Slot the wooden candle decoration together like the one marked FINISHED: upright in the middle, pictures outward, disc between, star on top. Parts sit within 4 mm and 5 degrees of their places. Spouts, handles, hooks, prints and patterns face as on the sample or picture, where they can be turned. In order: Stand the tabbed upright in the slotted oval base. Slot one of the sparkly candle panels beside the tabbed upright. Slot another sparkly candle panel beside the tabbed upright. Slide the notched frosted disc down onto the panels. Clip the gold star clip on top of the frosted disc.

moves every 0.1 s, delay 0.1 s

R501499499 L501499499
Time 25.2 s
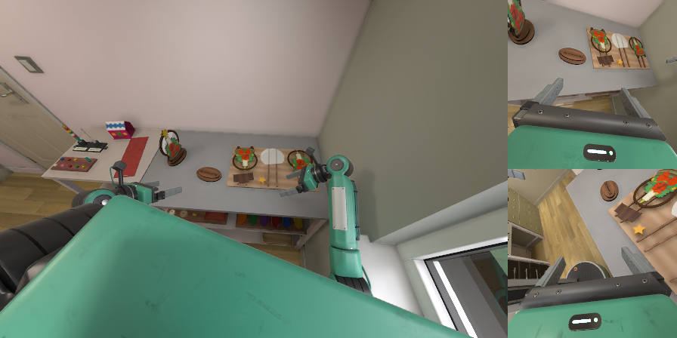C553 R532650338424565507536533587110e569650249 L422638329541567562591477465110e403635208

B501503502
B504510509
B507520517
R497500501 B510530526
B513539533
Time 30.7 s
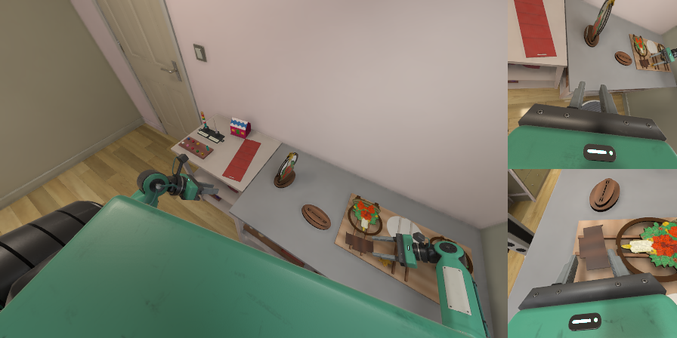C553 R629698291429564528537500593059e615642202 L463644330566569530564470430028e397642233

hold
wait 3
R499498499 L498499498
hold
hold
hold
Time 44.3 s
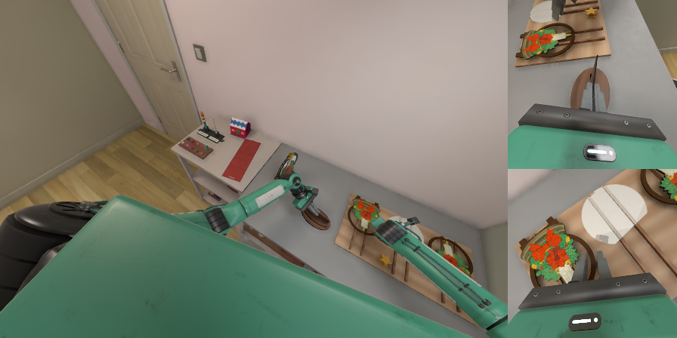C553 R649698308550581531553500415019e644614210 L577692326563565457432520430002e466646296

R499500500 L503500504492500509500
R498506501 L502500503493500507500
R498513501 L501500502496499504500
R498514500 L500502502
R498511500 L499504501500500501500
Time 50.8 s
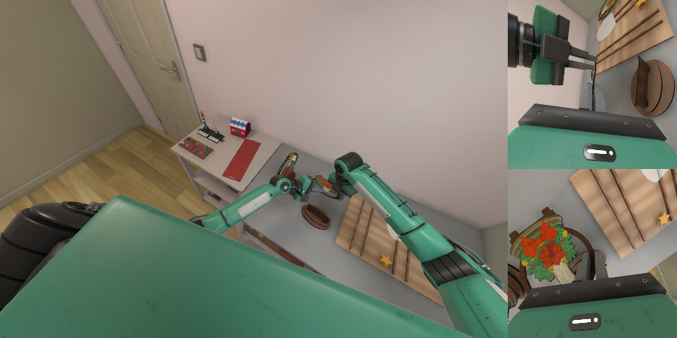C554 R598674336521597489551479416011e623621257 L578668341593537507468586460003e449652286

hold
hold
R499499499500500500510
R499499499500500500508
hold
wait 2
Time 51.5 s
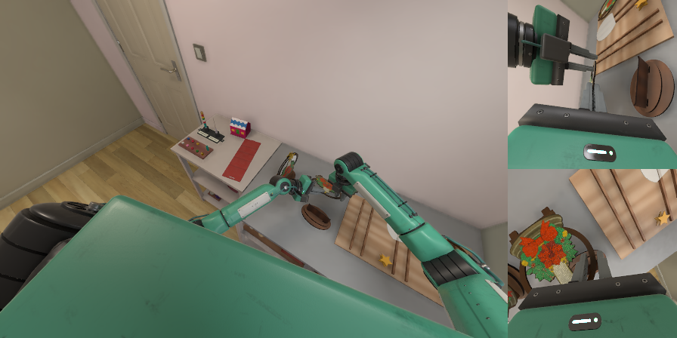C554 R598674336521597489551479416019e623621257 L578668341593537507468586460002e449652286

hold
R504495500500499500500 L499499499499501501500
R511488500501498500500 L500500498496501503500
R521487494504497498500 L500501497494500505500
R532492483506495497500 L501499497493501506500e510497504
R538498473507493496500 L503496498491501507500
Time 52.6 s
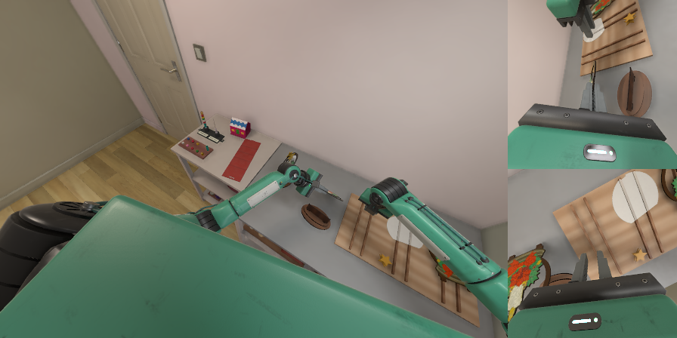C554 R627673319530595513564490424019e642613228 L581665341582556491450563440002e458648294

R536508468508493496500 L505491500488501510500
R536508468508492496500 L505491500488501509500
R536508468508492495500 L504490499488501509500
R536508468509493495500 L503489500488501510500
R535509468509493496500 L503490500488502510500e524484514
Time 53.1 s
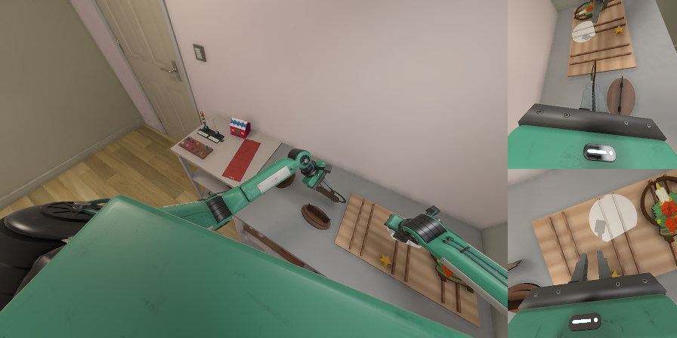C553 R647678301535588531574495433019e652600202 L584661341570566474439537429002e467641304

R534509468508493496500 L504491499488502509500
R535509468508493496500 L504490499488501509500
R535510469508492496500 L503490499488501510500
R534510469509492496500 L502491499488501510500
R535510468509493495500 L503492499488501509500
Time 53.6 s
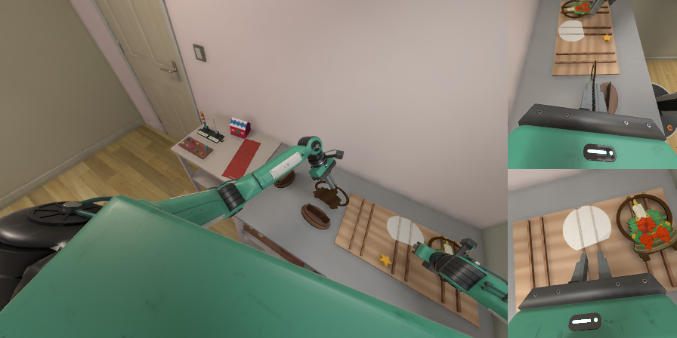C553 R667684284535579550583499444019e654583185 L587656340556569455433507426002e478632312

R532509471508493496500 L502493498490501508500
R527508475507494497500 L501494498492501507500
R524508477507495497500 L499496498493501506500
R521508480506495497500e486521478 L498498497494500504500
R518508482506495497500e478532471 L498500497495500503500
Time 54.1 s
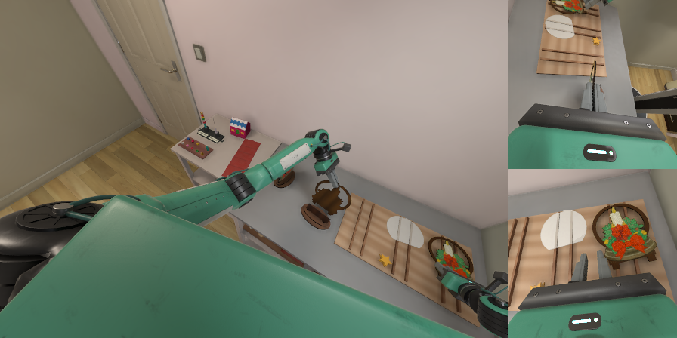C553 R683690270532570564589501454019e653579177 L588654340546567442432485428002e487623316

R517509482505495497500e468545467 L497502496496500503500
R515511484503497497500 L496504495496501503500
R511511487502499497500 L495505495497501502500
R506505495 L496503497498500501500
R501500499501500499500
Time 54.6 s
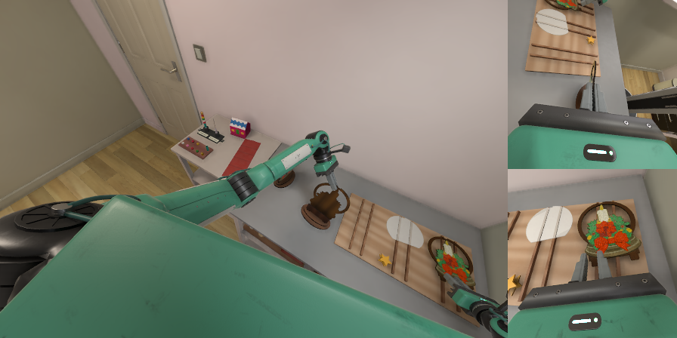C553 R691697262531565570591500459019e637601163 L587656338542565437432476430002e489622317

hold
hold
hold
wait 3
R498498500
hold
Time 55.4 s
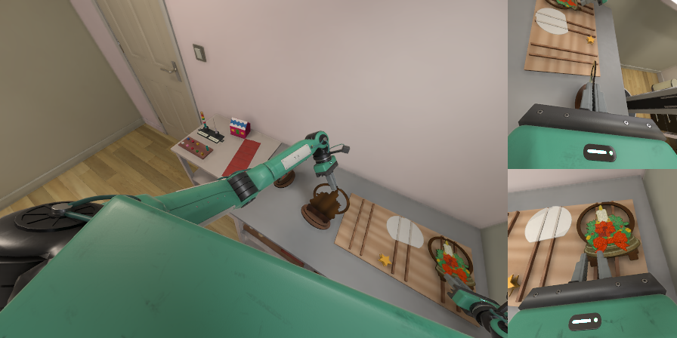C553 R691697262531564570591500459019e635603162 L587656338542565437432476430002e489622316

L498498500
hold
L498499499
R499498499500500500507 L498500499
L496504499498500502500
L495507499497500503500
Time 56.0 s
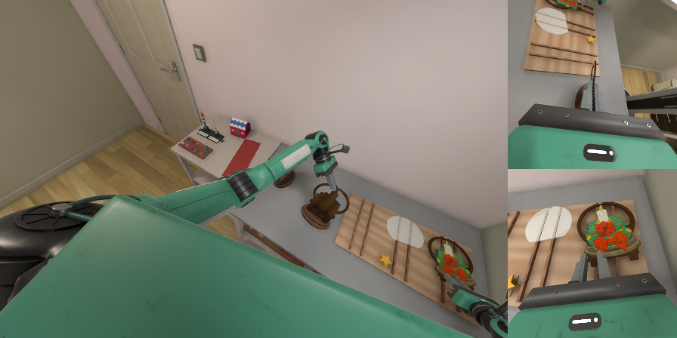C553 R691697262531564570591500459020e635603162 L587656338542565437432476430002e489622316

L496506499498500502500
L498504500499500501500
L499503500
L499501500
L500501502501501499500
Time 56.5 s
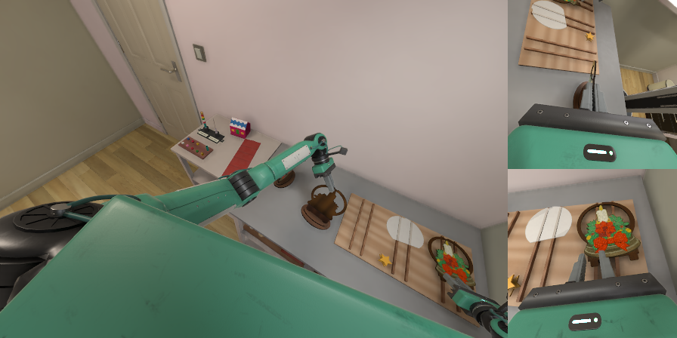C553 R691697262531564570591500459026e635603161 L586660338540564434433471431002e490621317

L500500502503501498500
L495498495506499495500
L489496488509498492500e474531484
L484496484510498490500
R498500499 L484497484509498490500
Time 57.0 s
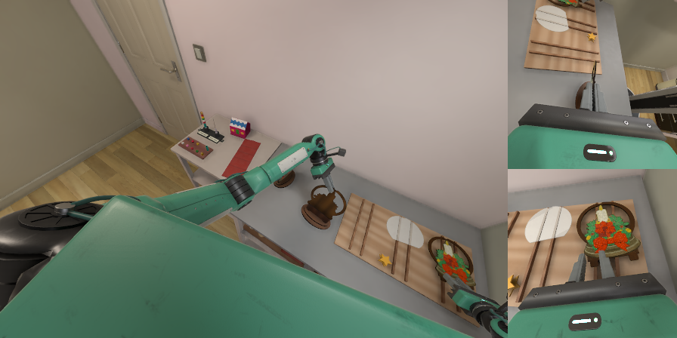C553 R691697262531564570591500459026e635603161 L584659337545566440432481429003e484627314

R499509500500499500500 L487499486506500492500
R499517500e480532504 L490501489504502495500
R499518499500499500500e481530506 L493503492502502497500
R499513499e487521506 L495505494
R499506499 L497503496500501499500
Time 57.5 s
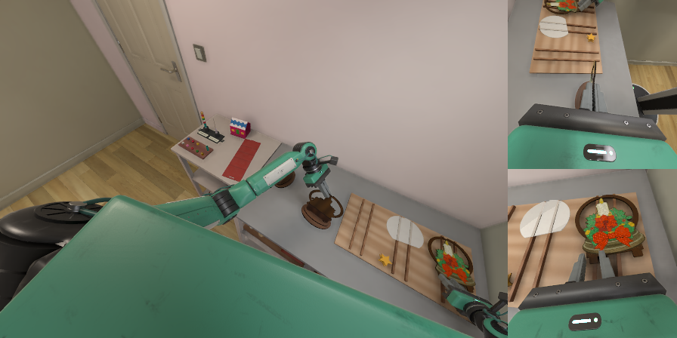C553 R691703262530564571592500461026e629613163 L578659331553567448431498428002e473637308

hold
R499499499
hold
hold
hold
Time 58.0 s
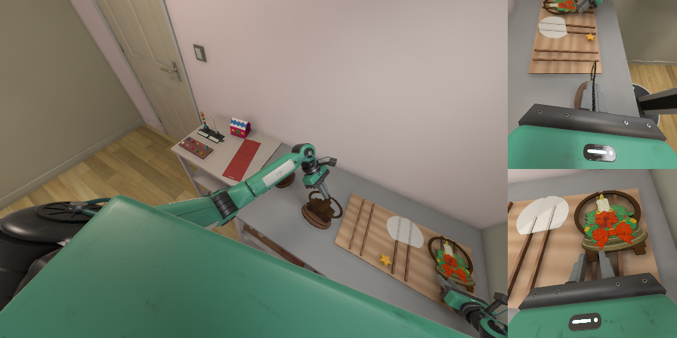C553 R691705262530564571592500461026e627616163 L578659330553567448431499428002e472638307

R500498499
hold
hold
R499499500500500500474 L499502499
L498506499
L498510498
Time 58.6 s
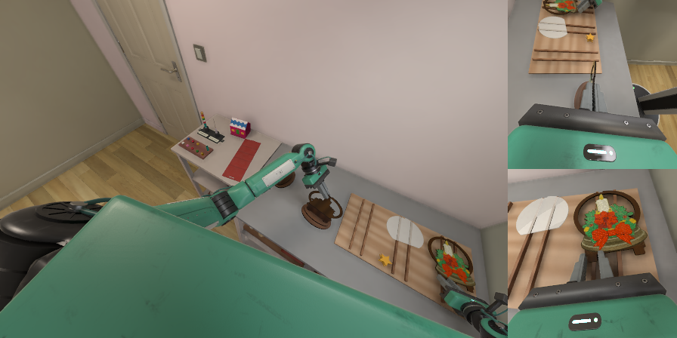C553 R691705262530564571592500461017e627616164 L578660331553567448431499428002e473638307

L498510498
L499508499
L499507499
hold
L499503499
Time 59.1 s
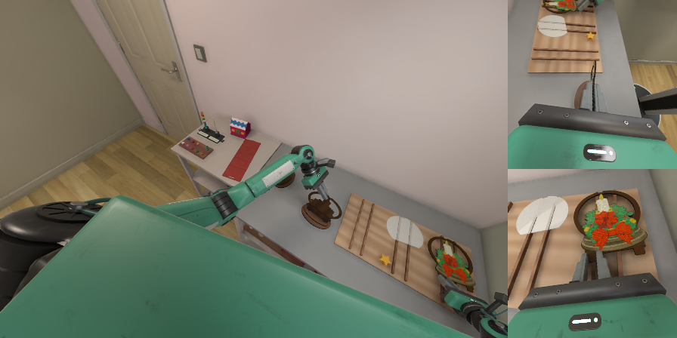C553 R692705262530564571592500461017e627616164 L578662331553567448431499428002e473638308

L499500499
hold
R499498499
hold
hold
L499500499500500500526
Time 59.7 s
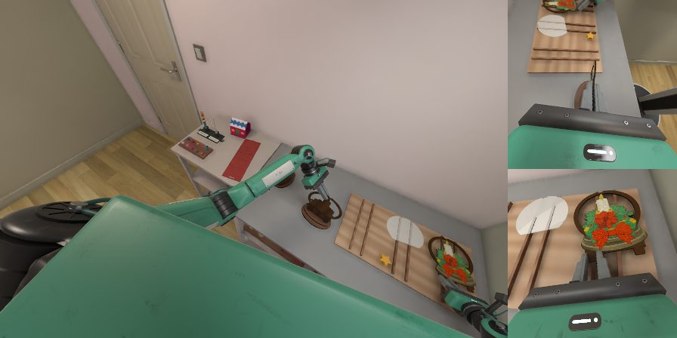C553 R691705262530564570592500461017e627615163 L578661330553567448431499428002e472638307

L499499499
hold
hold
L498498500
hold
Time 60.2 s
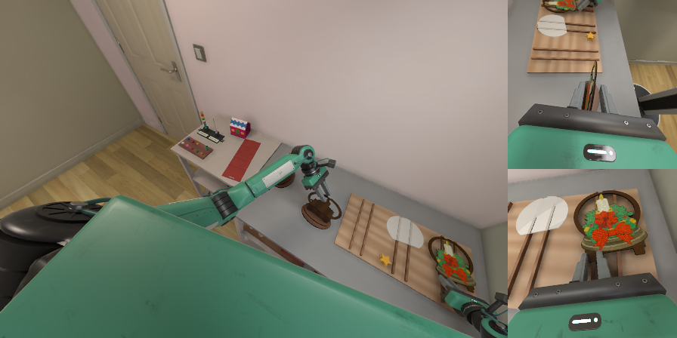C553 R691705262530564570592500461017e627615163 L578661330553567448431499428028e472638307

R498496500 L498497500
R496486501501499500500 L496491502500499500500
R491475503502498500500 L493484504499498501500e500499502
R478468509505495499500 L491479505497496501500e499499501
R466467515508493499500 L491476504496493502500e497500501
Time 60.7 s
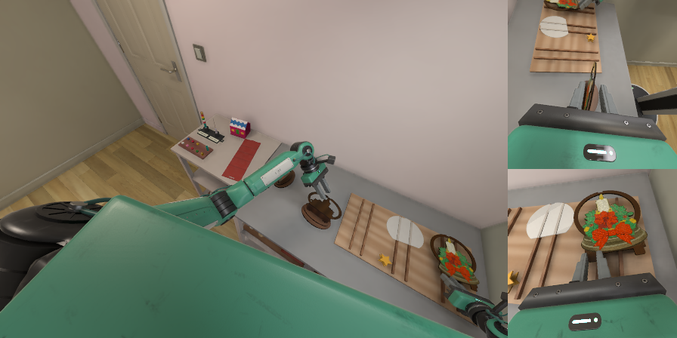C553 R689698263528563572593501463017e629610161 L576657332554567448432497427028e471638308

R458469519511491499500 L490472504494490503500e496501501
R455472521512490499500 L489470503493488503500e496502499
R453474521512490499500 L490471502492487504500e497502497
R452475521512490499500 L492474500491486504500
R451477521513489499500 L493475500491486504500
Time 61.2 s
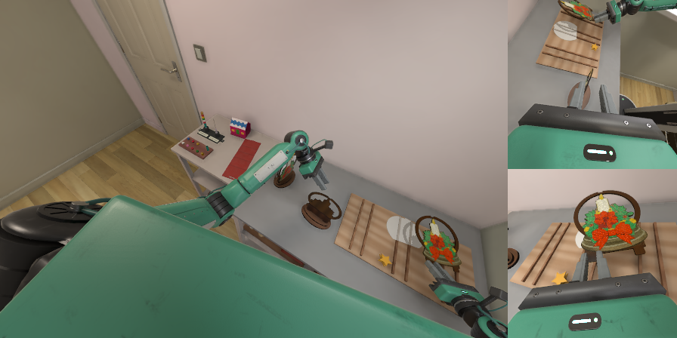C553 R666683274515547587598505480017e616618153 L571642334560564452450483415028e469639307

R451478521513489499500 L492475500491486504500
R451478521512489499500 L492475500491485504500
R451479521512489499500 L492476500491485504500e503503494
R451479521513489499500 L493477499491485505500e505503494
R450480520513489499500 L494478499491486505500e505502495
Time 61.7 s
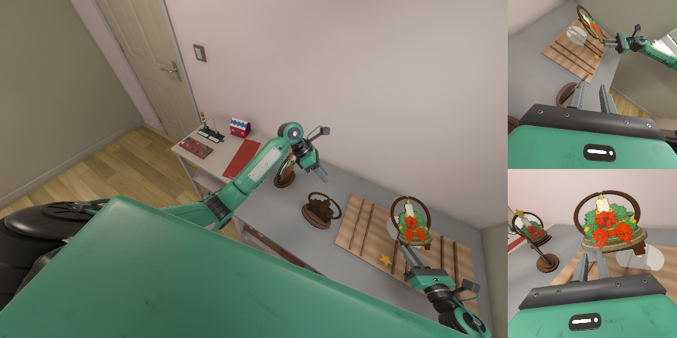C553 R639671286496525597600506502017e597632155 L567629334568562459478465409028e468641304

R450480520512489499500 L494478499492486504500
R450480520512489499500 L493478500492485504500
R450480520512489500500 L493479499491485504500
R450481519512489500500 L494480499491486504500e501498502
R450482518512489499500 L496483499492487504500e496496508
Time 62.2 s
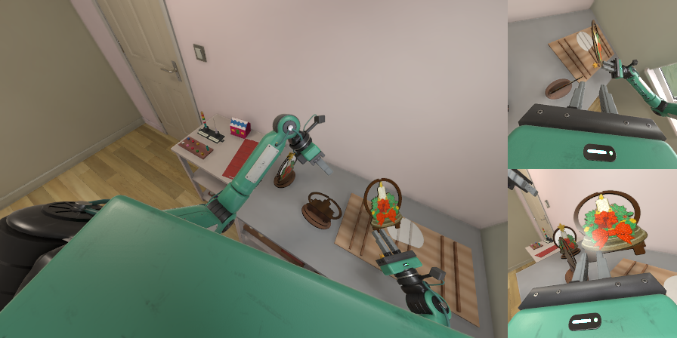C553 R612661297476502597597502524017e583642162 L564618334573561469507449414028e471642302

R451482518512489499500 L497485499493488504500e498497507
R455483517512490499500 L498488498494490503500
R459485515510491499500 L500491497495492502500
R467488511508493499500 L503496496496493502500
R476491508506495499500 L504498496497495501500
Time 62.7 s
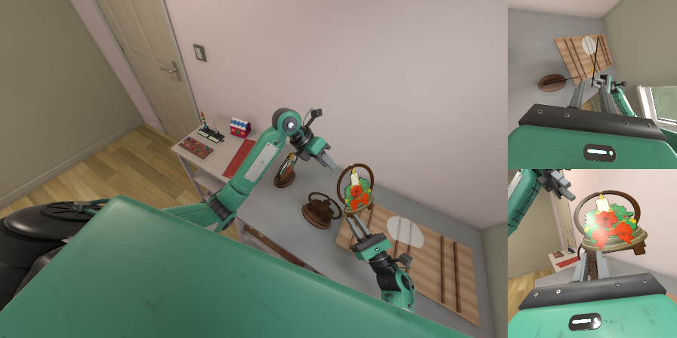C553 R588652306459483590591493540017e574648172 L564611334574563476526440424028e471641303

R487495504503497500500
L500500499500499500500
hold
L499499499500500500500
hold
hold
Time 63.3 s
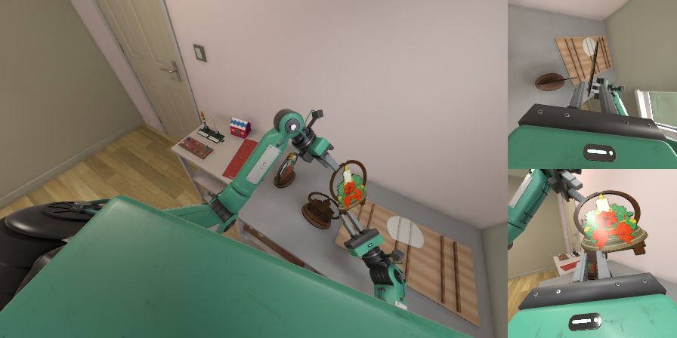C553 R583650308456479587590492544017e573650175 L566612333575563478530439427028e472641302

hold
hold
R498499499
R498500499
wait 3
L503504499499500500500
L508508499
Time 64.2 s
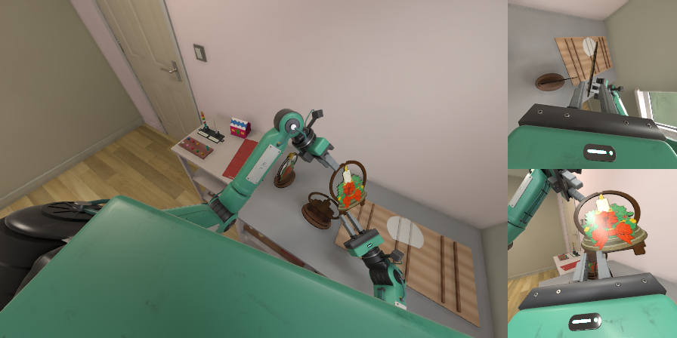C553 R583651308456479587590492543017e572650175 L566612333575563478530439427028e472641302

L508508499499501500500
L506505498
L503502498
hold
hold
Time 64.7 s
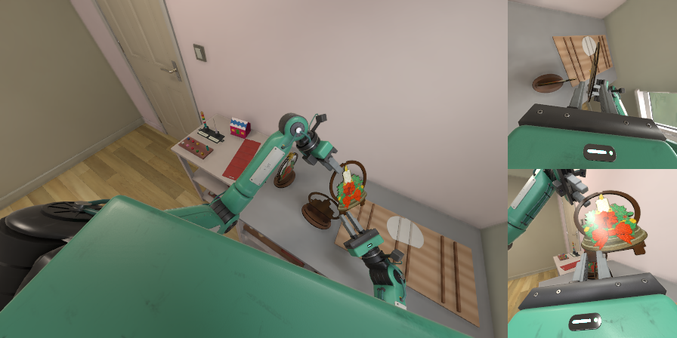C553 R583651308456479587590492543017e572650175 L570615333574563476529438427028e474641301

L498499499500500499472
hold
hold
hold
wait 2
R499499500500500500510
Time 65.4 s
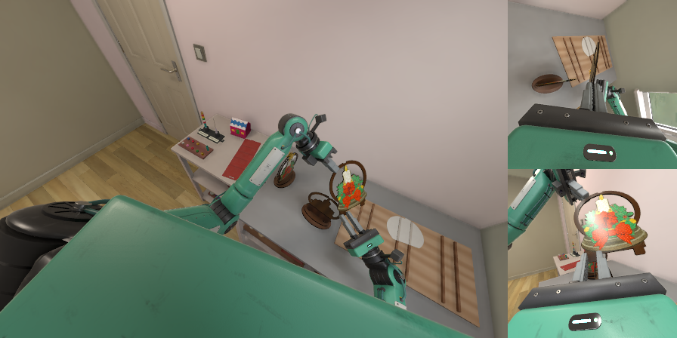C553 R583651308456479587590492543017e572650175 L569615332575562476529437427002e473641301

hold
hold
hold
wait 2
R502497498498501501500 L499495500501500500500
R509494496495503504500 L498489501502501500500
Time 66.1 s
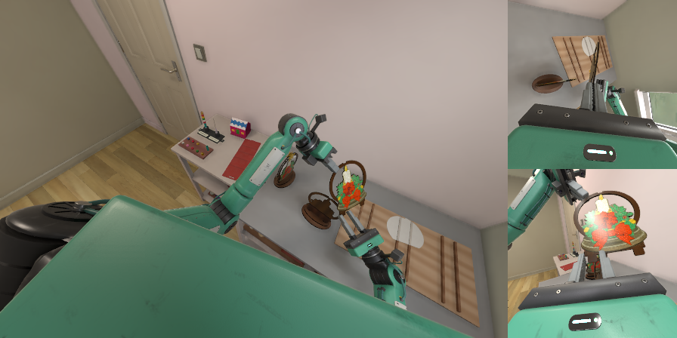C553 R583651308456479587590492543027e572650175 L569615332575562476529438427002e473641301

R516496499491505508500 L497485501502503500500e505493508
R521502507486508512500 L496484501502503500500e506493508
R525508515483511515500 L496484500504505499500e500491514
R526511518482512516500 L496483498507508499500e491488523
R525512518483513516500 L495484497508509499500e490487525
